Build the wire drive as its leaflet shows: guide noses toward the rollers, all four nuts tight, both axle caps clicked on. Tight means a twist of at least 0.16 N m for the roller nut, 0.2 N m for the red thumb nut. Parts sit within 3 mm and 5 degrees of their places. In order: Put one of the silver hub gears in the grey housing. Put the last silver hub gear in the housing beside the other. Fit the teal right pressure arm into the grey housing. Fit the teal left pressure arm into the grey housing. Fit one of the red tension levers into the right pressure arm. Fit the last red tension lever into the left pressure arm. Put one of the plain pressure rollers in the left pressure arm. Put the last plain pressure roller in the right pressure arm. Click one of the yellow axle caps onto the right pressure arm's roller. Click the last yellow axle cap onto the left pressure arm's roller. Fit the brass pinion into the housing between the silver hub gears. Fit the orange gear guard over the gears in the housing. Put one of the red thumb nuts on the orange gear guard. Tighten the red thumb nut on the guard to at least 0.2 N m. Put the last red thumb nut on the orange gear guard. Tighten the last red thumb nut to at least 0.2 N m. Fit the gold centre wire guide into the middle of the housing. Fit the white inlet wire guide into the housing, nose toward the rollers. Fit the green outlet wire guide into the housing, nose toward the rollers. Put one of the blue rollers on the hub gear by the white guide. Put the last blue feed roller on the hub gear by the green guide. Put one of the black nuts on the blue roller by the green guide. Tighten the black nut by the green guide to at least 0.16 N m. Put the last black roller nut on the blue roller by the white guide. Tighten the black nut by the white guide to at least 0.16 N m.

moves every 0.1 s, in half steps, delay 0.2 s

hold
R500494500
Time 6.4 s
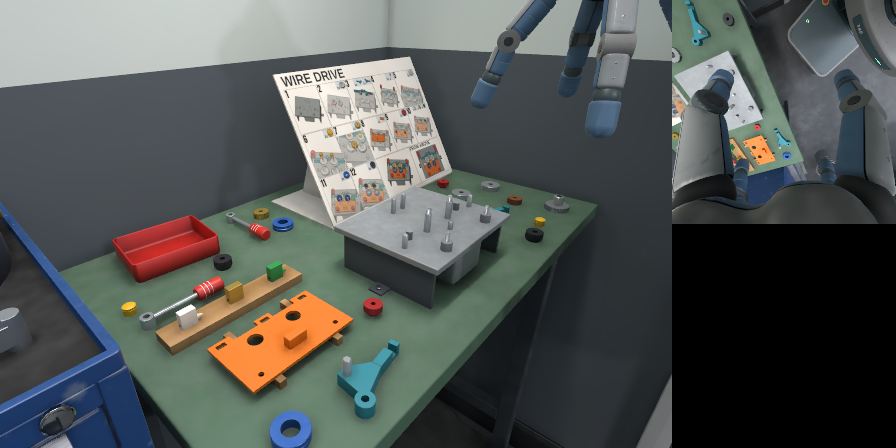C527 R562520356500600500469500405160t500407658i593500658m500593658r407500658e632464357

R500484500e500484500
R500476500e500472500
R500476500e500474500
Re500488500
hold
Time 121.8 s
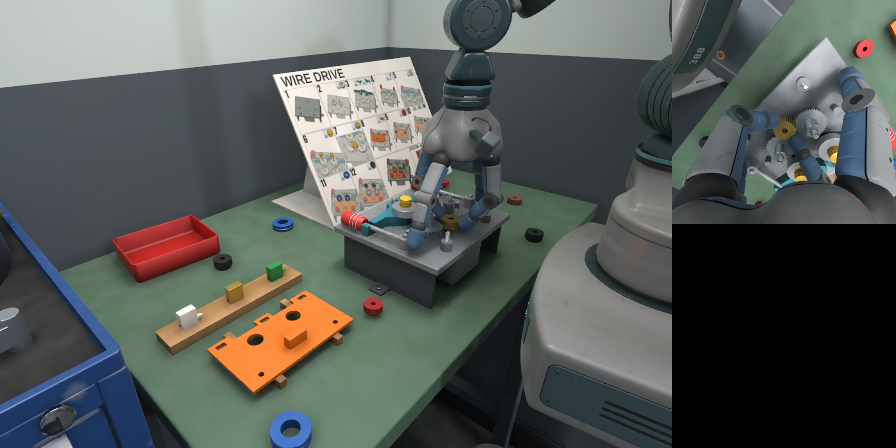C527 R543569389500600500426501567023t500480657i597500656m500522657r403500655e601461384

R500510500t500505498m500492496
Rt500502499m500497499
Rt500499500m500501500
Rt500497500m500503500
Rt500497500m500503500
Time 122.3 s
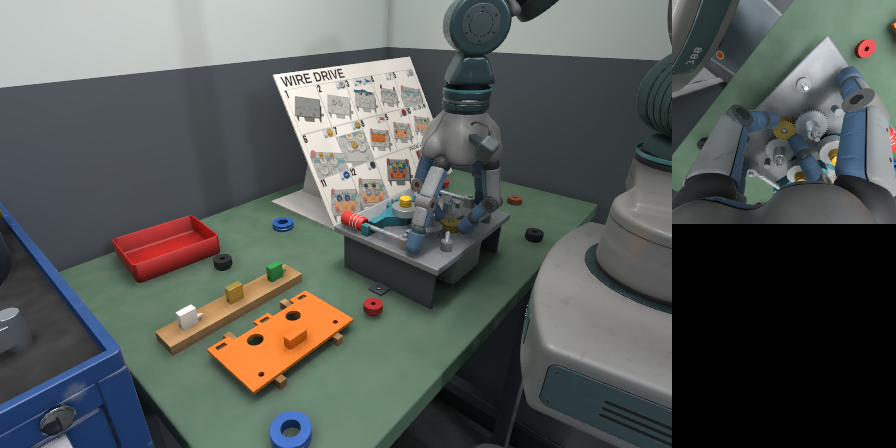C527 R543570389500600500426500567024t500479657i597500656m500522657r403500655e600461384

hold
Rt500497500i503500498m500502500r497500498
Rm500502501
R500494500m500503501r497500499
R500480500t500498501
R498460501t500500501i501500500
R495438504i509500495m500499500r491500495
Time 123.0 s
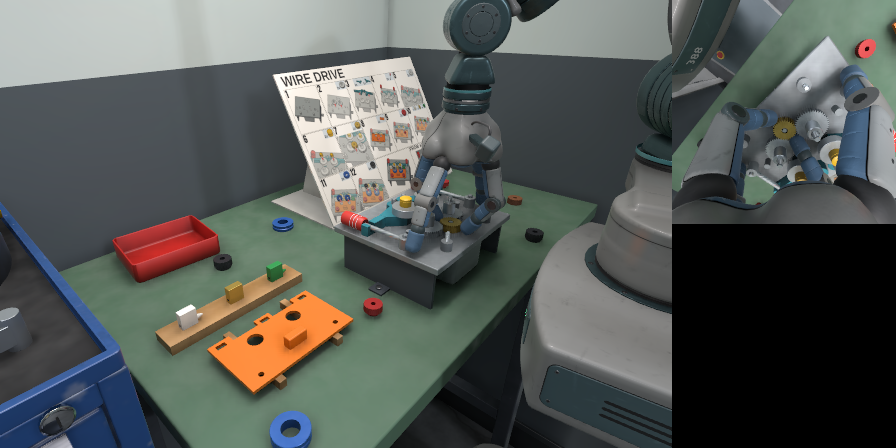C527 R543569389500600500426501567032t500475657i600500654m500525657r400500654e601461384

R493436504i515500491m500499500r487500492
R494450502t500499500i514500491r485500491
R497472503t500499500i511500493m500501500r488500492
R498488501i508500494r490500493
Ri507500494r492500493
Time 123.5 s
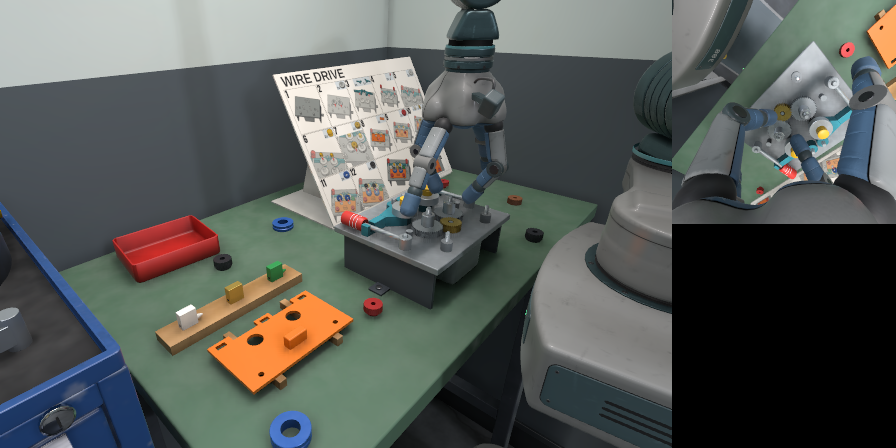C527 R542556390500600500426500567033t500474658i614500646m500526657r386500646e607460384

Ri506500495
hold
Rm500500501
Rt500490503i497500503m500509504r503500503
Rt500469506i487500510m500531507r513500510
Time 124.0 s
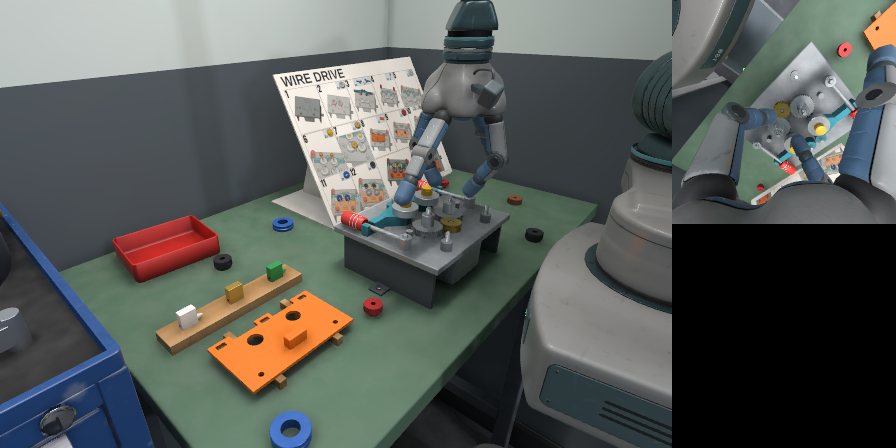C527 R542555390500600500426501568034t500474658i623500639m500527657r377500639e607460384

Rt500448503i477500516m500553503r523500516
Rt500447497i474500515m500556496r526500515
Rt500463494i481500510m500540493r519500510
hold
hold
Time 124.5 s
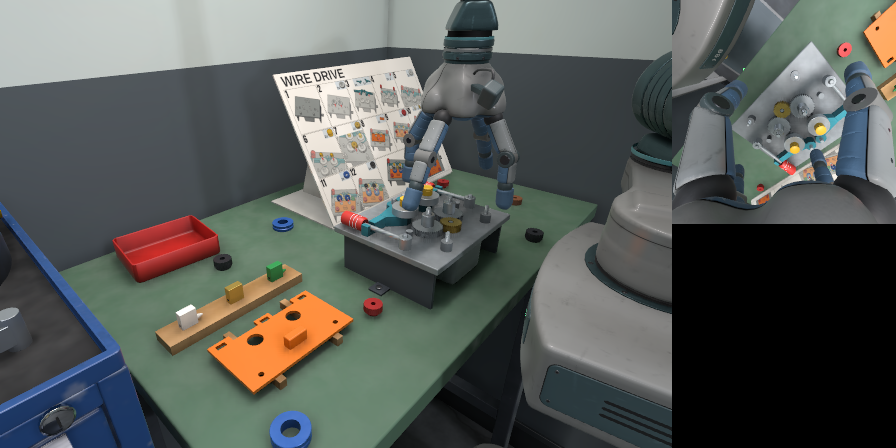C527 R542555390500600500426501567144t500417661i600500654m500580661r400500655e607460384

hold
R495500497t500505500i493500501m500494500r507500501
R489500491t500512499i487500500m500488500r513500500
R479500481i488500500m500488500
R470500473t500510499i489500499m500489499r510500499
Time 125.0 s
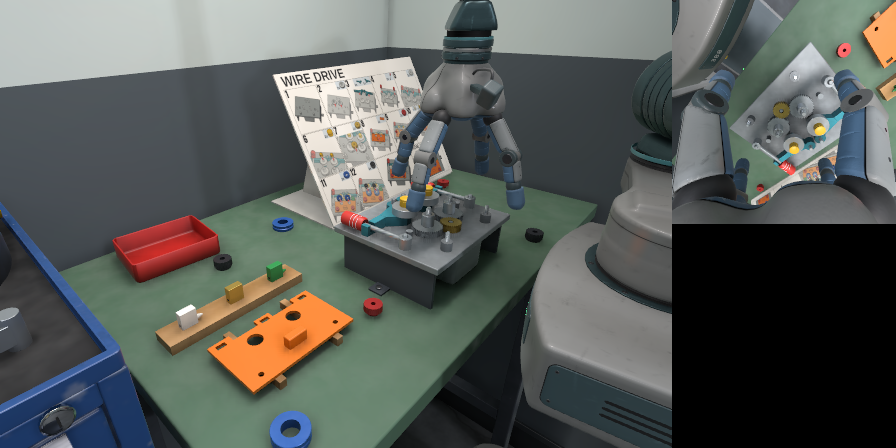C527 R541555389500600500426501568160t500410658i591500658m500589658r409500658e607460384

R459502464t500512500i489500500m500489500r511500500
R451502457501500502500t500513500i488500500m500488500r512500500
R447506453t500513500i488500500m500488500r512500500
R444508453t500512500i488500500m500488500r511500500
R443512451t500513500i488500500m500488500r512500500
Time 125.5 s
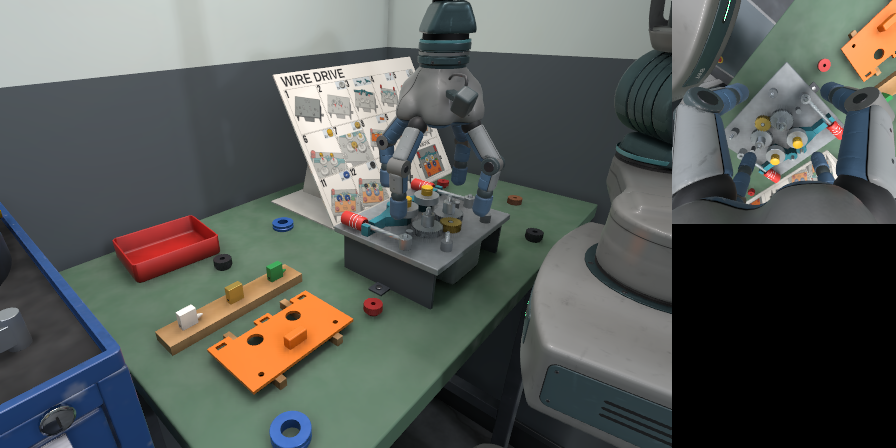C527 R530555380500600500426500568118t500432657i570500658m500569658r429500658e596461385

R444514453t500512500i488500500m500488500r512500500
R446516451t500512500i488500500m500488500r512500500
R447520453t500512500i488500500m500488500r512500500
R446522454t500512500i488500500m500488500r512500500
R446524454t500512500i488500500m500488500r512500500
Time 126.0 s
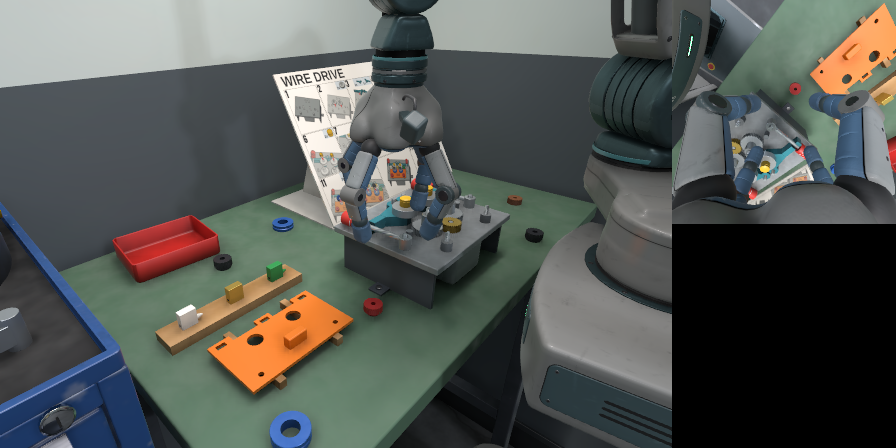C527 R516559367500600500426500568082t500451657i553500658m500552658r446500658e579464383

R447526453t500512500i488500500m500488500r512500500
R447526453t500512500i487500500m500488500r513500500
R449526454t500505500i487500500m500488500r513500500
R448528457t500505500i494500500m500495500r511500500
R450528456i494500500m500494500r506500500
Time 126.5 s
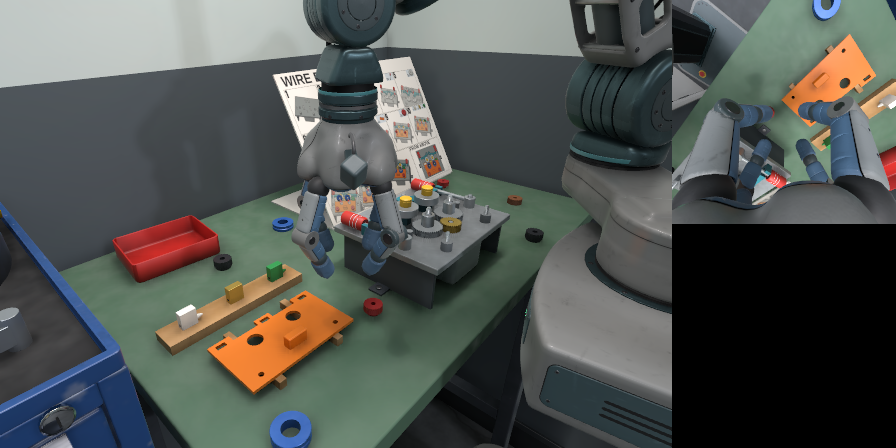C527 R503565356500600500426500568049t500468657i537500658m500536658r463500658e566468379

R452526459i497500499m500497499r503500499
R460522465t500505498i491500497m500491497r507500497
R468518472t500501500i498500500m500499500r501500500
R479512481m500500501e481520487
R487508488t500498501
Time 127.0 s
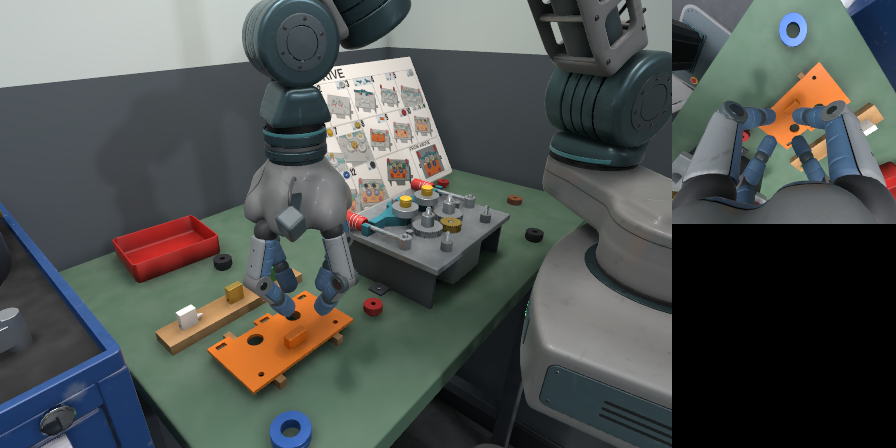C527 R491572346500600500426500568035t500473657i527500656m500527656r473500656e551474373

hold
hold
R500502500
R500500500
hold
hold
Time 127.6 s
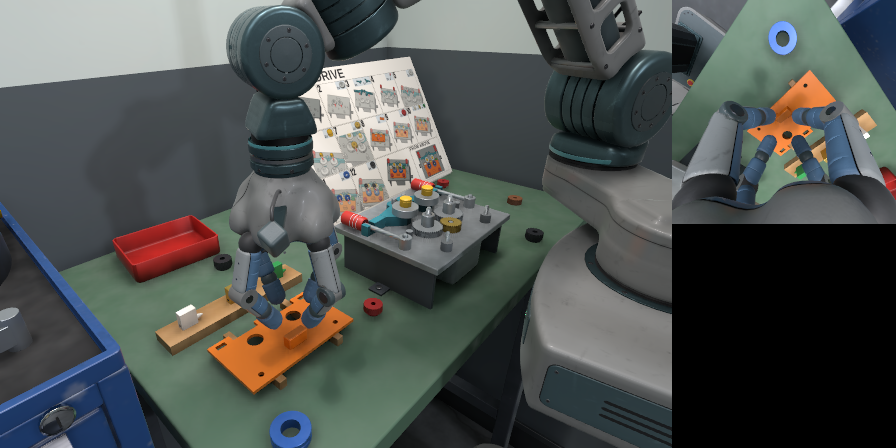C527 R489573344500600500426500568038t500472657i528500658m500528658r472500658e548477371

R500512500
R500526497
R500536497
R499534498
R500530500
R500526500t500505500i495500500m500494500r505500500
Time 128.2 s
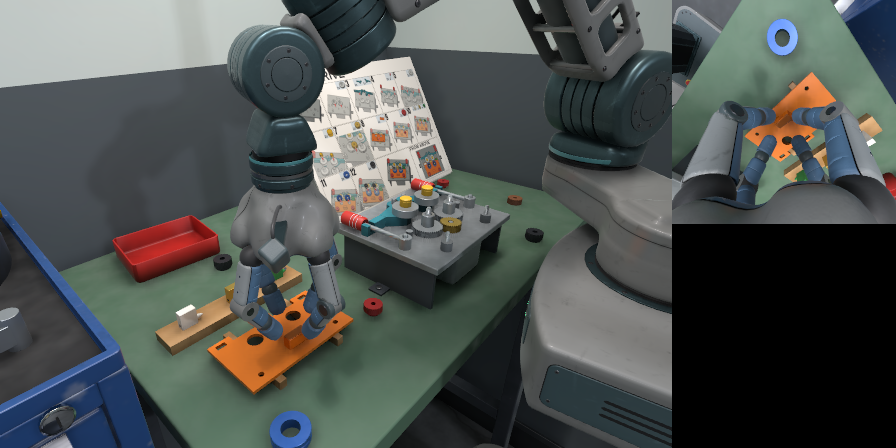C527 R489579343500600500426500567038t500472657i528500658m500528658r472500658e546479370

R500514500
Rt500505500i495500500m500494500r505500500
Rt500505500i495500500m500494500r505500500
Rt500505500i495500500m500494500r505500500
Rt500505500i495500500m500494500r503500500
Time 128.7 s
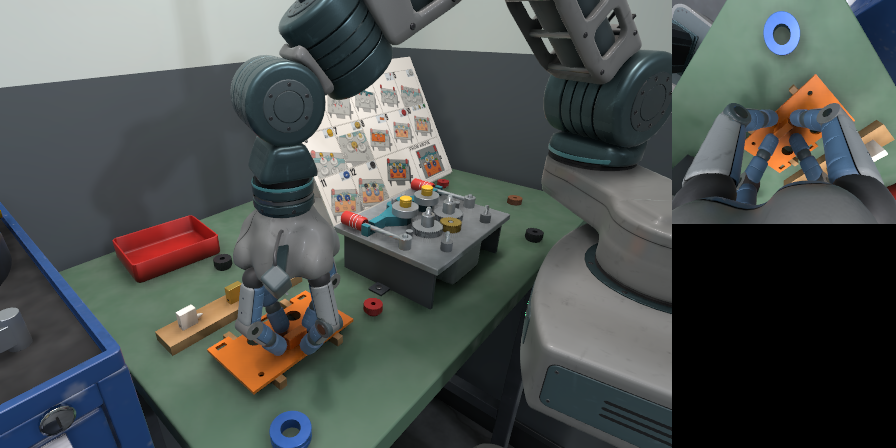C527 R489583344500600500426500568027t500477657i523500658m500523658r476500658e545480369

Rt500505500i500500499m500494500r500500499
R500502500t500505500i500500499m500494500
Rt500505500m500494500
Rt500505500m500494500
Rt500504498i492500497m500493496r508500497
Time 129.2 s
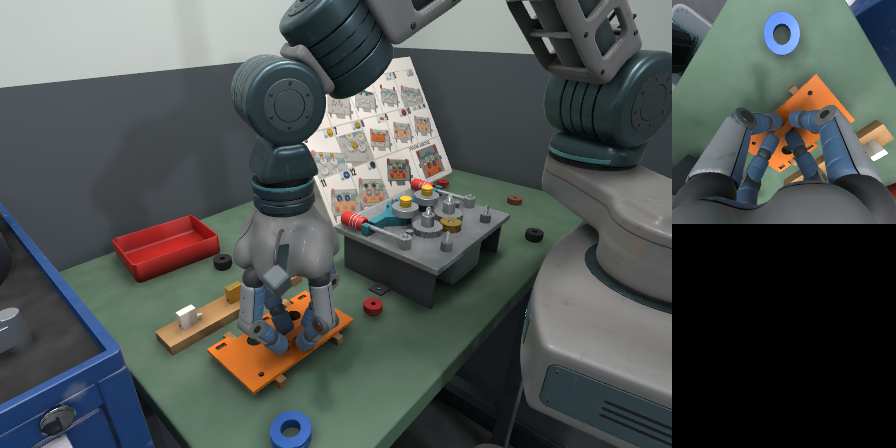C527 R489583343500600500426500568011t500485658i522500658m500514658r477500658e545480369

Rt500513492i478500489m500479486r522500489
R500492500t500521485i467500479m500468475r533500480
R500476500t500523484i465500476m500465473r535500477
R505460503t500522486i466500477m500466474
R513444510r534500478
